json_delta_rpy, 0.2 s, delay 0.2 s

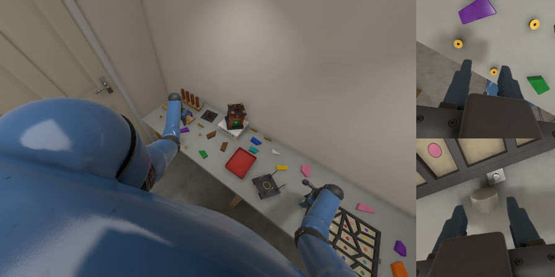R 517 -385 46, 0 0 -100, -95 31 0, 56. L 550 528 185, 5 1 -100, 24 -97 0, 38. Base. Camera 92 36 945, 48 28 -83, 51 -86 0

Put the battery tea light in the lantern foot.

{"right": {"position": {"x": 0.1, "y": 0.0, "z": -4.8}}}
